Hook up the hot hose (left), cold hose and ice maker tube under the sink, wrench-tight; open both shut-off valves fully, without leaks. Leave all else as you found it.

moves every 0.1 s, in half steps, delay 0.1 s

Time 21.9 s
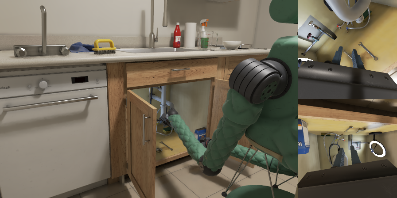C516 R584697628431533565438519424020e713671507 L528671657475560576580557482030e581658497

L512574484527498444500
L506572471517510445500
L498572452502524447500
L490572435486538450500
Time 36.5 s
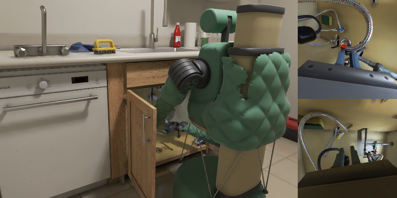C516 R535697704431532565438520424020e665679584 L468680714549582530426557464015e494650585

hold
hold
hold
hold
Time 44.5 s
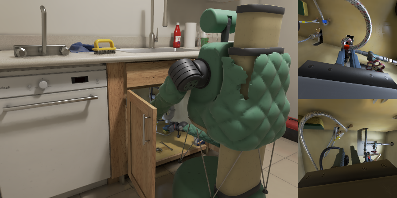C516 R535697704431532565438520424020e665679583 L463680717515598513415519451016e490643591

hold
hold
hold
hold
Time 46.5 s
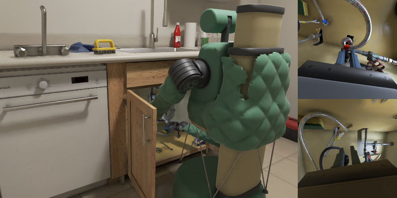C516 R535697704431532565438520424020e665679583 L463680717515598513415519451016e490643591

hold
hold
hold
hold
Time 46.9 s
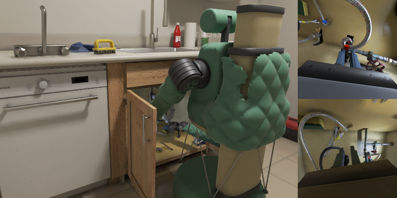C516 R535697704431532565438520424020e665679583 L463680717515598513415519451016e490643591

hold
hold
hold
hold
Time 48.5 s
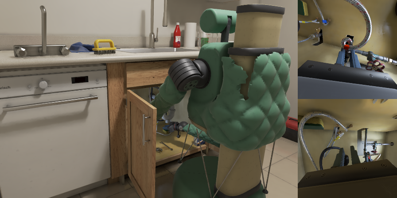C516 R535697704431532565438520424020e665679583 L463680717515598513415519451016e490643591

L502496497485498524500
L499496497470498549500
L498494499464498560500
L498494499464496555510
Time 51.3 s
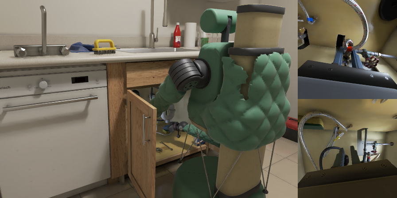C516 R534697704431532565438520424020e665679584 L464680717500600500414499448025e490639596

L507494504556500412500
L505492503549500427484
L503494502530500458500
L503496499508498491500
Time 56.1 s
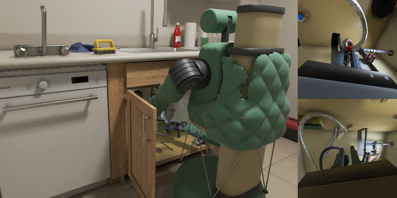C516 R534697704431532565438520424020e665679583 L462680716474596487418471450028e490638598

L502494501514500469500
L506496501530500436500
L506498501545502415500
L509498505555502407500
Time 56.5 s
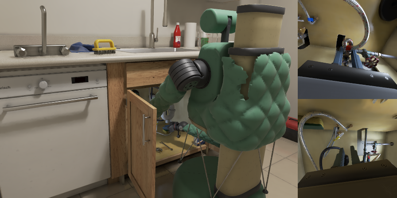C516 R535697704431532565438520424020e665679584 L464680717501600500414501448025e490639596

L507494504555500414500
L505492503549498427484
L503494502532498456500
L502496501511500490500
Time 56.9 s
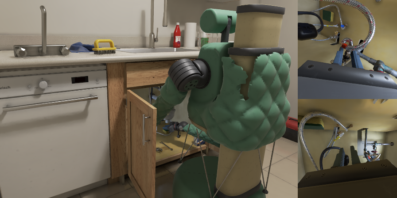C516 R535697704431532565438520424020e665679584 L465679718553578534433563461019e495647590

L500498500484500530500
L497500498464498560500
L494500494449498584500
L491496495446498592500
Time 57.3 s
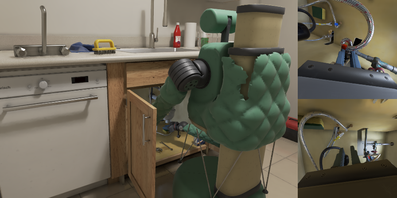C516 R535697704431532565438520424020e665679583 L464680718531593521420537453016e494646590

L493494496449496588500
L495492497456496576500
L498490499474498547500
hold
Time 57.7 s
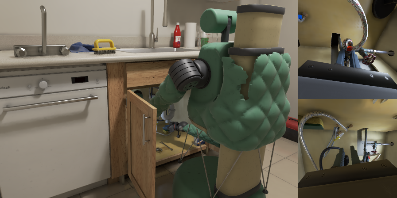C516 R534697704431532565438520424020e665679583 L462680716474596487418471450016e490638598

L503492499500498504500
hold
hold
hold
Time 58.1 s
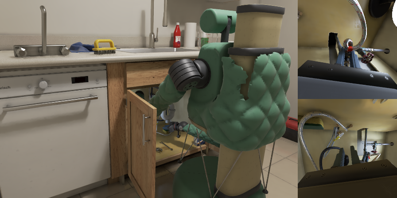C516 R534697704431532565438520424020e665679583 L462680716471595485419468450016e490637599

hold
hold
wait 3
L503492502500500500510
L506492501503500495509
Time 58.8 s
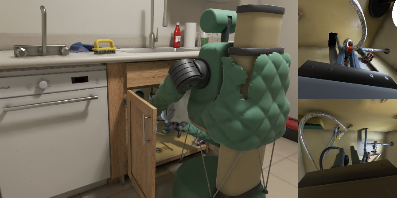C516 R535697704431532565438520424020e665679583 L462680716471595485419468450016e490637599

L508494502519500469500
L510494506535500442500
L505498503549500420500
L507496504554502411500
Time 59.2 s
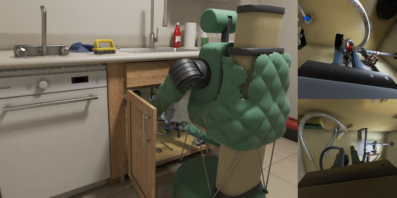C516 R535697704431532565438520424020e665679584 L463680717493600498415492449025e491640595

L508494502551502412500
L505492503546502425484
L503494502527500456500
L500496500506500490500
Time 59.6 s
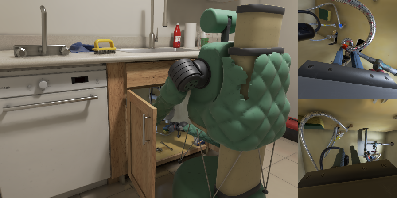C516 R535697704431532565438520424020e665679584 L465679718550581532430559459025e495647589

L498496499483500527500
L496500495465498561500
L494500494452496583500
L494498494445496593500
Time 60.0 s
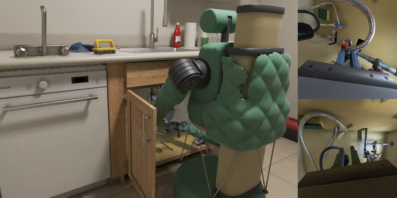C516 R535697704431532565438520424020e665679583 L464680718538589525423545455016e493646589

L494496494446496589500
L496494495455498573510
L499492497474498543509
L503494499494498510500
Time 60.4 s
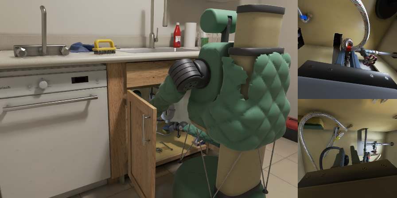C516 R534697704431532565438520424020e665679583 L462680717478597489417476450016e490638598

L502496501518500471500
L505498503536502442500
L506498501548502417500e501542452
L510496504554502409500
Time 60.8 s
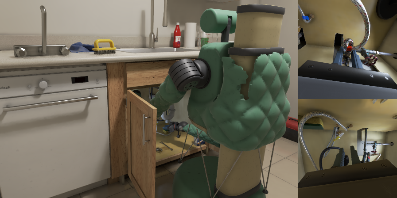C516 R534697704431532565438520424020e665679584 L463680717492600498415492448025e491640595

L505494503554502411500
L507492504546500425484
L502494501528500454500
L503496499507500488500
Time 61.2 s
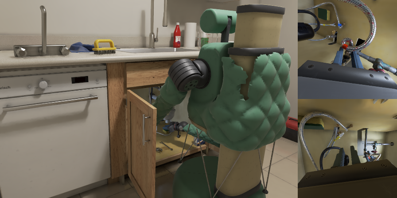C516 R535697704431532565438520424020e665679584 L465679718549581532430558459025e494647589

L500498500485500528500
L497500498464498560500
L495502497450498582500
L494500494446496591500
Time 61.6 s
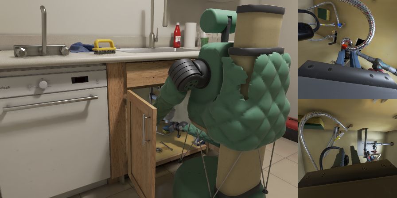C516 R535697704431532565438520424020e665679583 L464680718537589525423545455016e493646589

L494496494449496588500
L496494495456496576510
L499494497474498543509
L503494499494500510500
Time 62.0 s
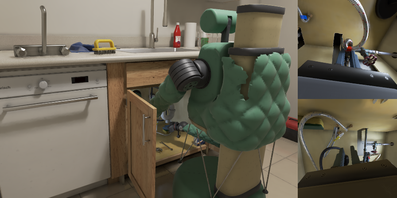C516 R534697704431532565438520424020e665679583 L462680717478597490417475449019e489637598

L500496500518500471500
L505498503535500439500
L505498503548502417500
L509496505556502408500
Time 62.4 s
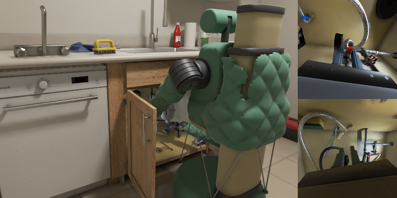C516 R534697704431532565438520424020e665679584 L463680717492600497415491448025e490640595

L508496502554502411500
L506494501546502425484
L504494500528500454500
L502496501507500488500
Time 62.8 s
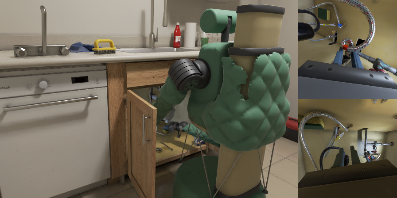C516 R535697704431532565438520424020e665679584 L465679718549581532430558459025e494647589

L500498500482500529500
L497500498465498561500
L493500496453498581500
L493500496445496593500
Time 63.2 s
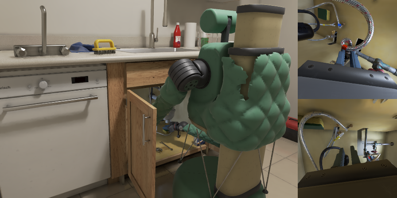C516 R535697704431532565438520424020e665679583 L464680718538589525423545455016e493646589

L493496496448496585500
L495494497456496576500
L498494499474498547500
hold
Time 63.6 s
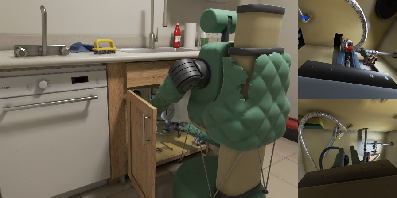C516 R534697704431532565438520424020e665679583 L462680717478597489417476450016e490637598

hold
hold
L503494499500498500510
L503494502503500495509
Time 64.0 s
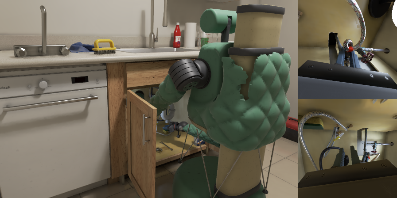C516 R534697704431532565438520424020e665679584 L462680716471595485419468451016e490636599

L505496503519500469500
L504498500535500442500
L506500501550502418500
L509496505555502410500
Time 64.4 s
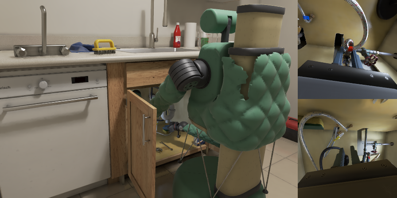C516 R535697704431532565438520424020e665679584 L463680717492600498415492448025e490640595

L507494504551502412500
L505492503545502427484
L503494499528500454500
L502494501507500488500
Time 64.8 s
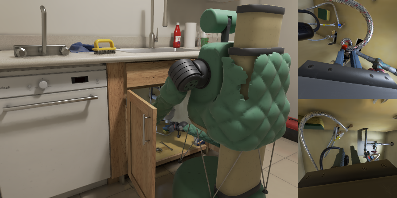C516 R535697704431532565438520424020e665679584 L465680718549581531430558459017e494647589

L498498499482500529500
L497500498465498561500
L495502497452496583500
L494500494445496593500
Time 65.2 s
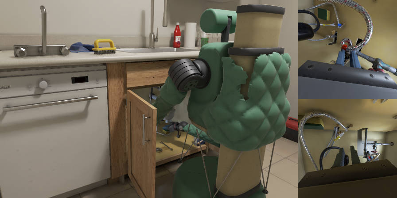C516 R535697704431532565438520424020e665679583 L464680718538589525423545455016e493646589

L494496494447496587500
L496494495455496573510
L498494499473498544509
L502494501494498510500
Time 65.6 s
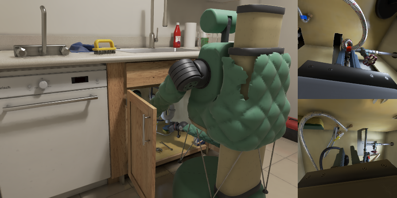C516 R534697704431532565438520424020e665679583 L462680717478597489417476449016e490637598

L506496501518500471500
L506498501537502440500
L506498501549502420500
L507496504554502409500
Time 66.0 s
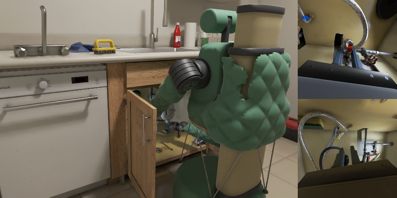C516 R534697704431532565438520424020e665679584 L463680717492600498415492449025e490640595

L507494504553502410500
L505492503547500423484
L504494500528500454500
L503496499506500490500
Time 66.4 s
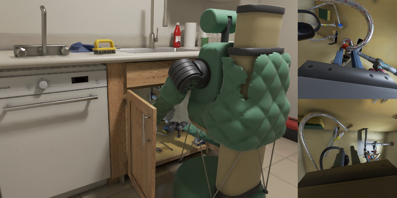C516 R535697704431532565438520424020e665679584 L465679718549581532430559459025e494647589

L498498499484500530500
L497500498466498559500
L493500496452498583500
L493498496444496592500
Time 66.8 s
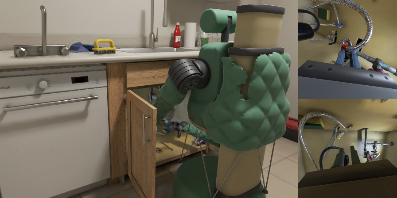C516 R535697704431532565438520424020e665679583 L464680718538589526423546455016e493646589

L493496496446496589500
L495494497457498574510
L498492499476498544509
L502494501494498510500
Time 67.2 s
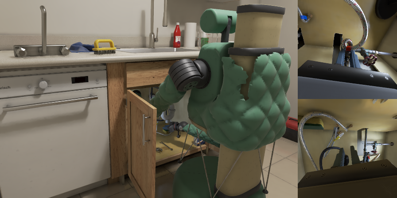C516 R534697704431532565438520424020e665679583 L462680717478597489417476450016e490637598

L502496501518500471500
L506498501536502442500
L506498501547502419500e500542451
L508496502554502409500
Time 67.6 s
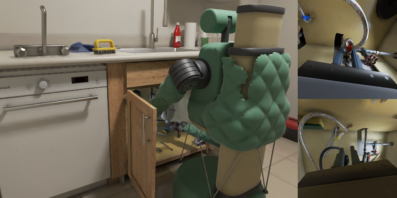C516 R534697704431532565438520424020e665679584 L463680717492600498415492448025e490640595

L505494503553502413500
L507494504546502425484
L503494502528500454500
L503496499507500488500
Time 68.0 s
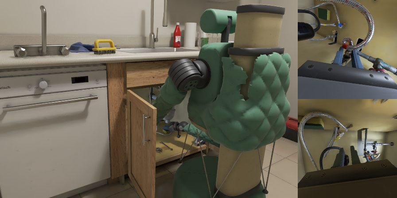C516 R535697704431532565438520424020e665680584 L465679718549581532430558459025e493647589

L499500497485498528500
L496502495464498560500
L494504494450496582500
L493504493443496594500
